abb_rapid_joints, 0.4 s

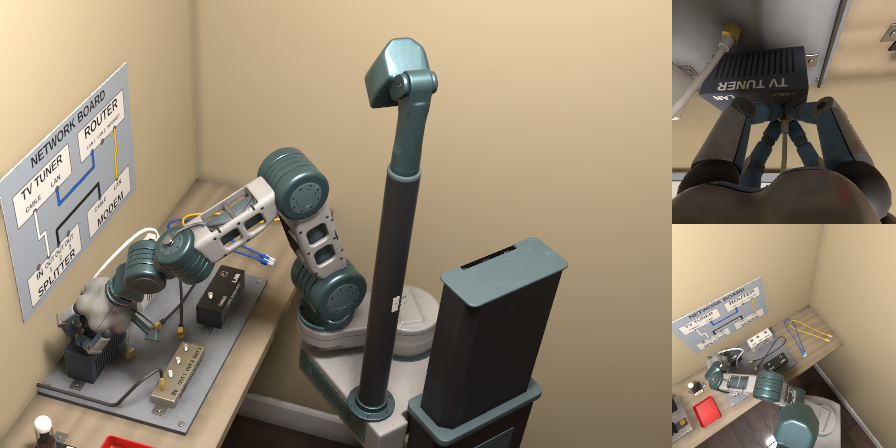R joints -70 -16 12 113 31 28 -15, 302 577 116, 48 34 -81, 7 91 41, 14, tips 0 -16 156, 16 0 157, 0 17 157, -15 0 156. Torso joints 551. Base. Camera -909 912 1312, 64 -47 -61, -55 -83 7
MoveAbsJ [-69.9,-16.4,11.6,112.5,31.0,27.8,-15.2], vmax, fine, tool0;
g_MoveTo 13.6;
Set_thumb [0.0,-15.7,156.3];
Set_index [16.3,0.0,156.7];
Set_middle [0.0,16.8,156.5];
Set_ring [-14.9,0.0,156.1];
Set_torso [551.3];
Set_base [0.0,0.0,0.0];

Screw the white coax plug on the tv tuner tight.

MoveAbsJ [-80.5,-10.0,33.3,82.1,59.7,46.8,-5.8], vmax, fine, tool0;
g_MoveTo 0.0;
Set_thumb [0.0,-3.0,149.5];
Set_index [-7.5,0.0,142.8];
Set_middle [0.0,-4.8,143.7];
Set_ring [4.8,0.0,144.3];
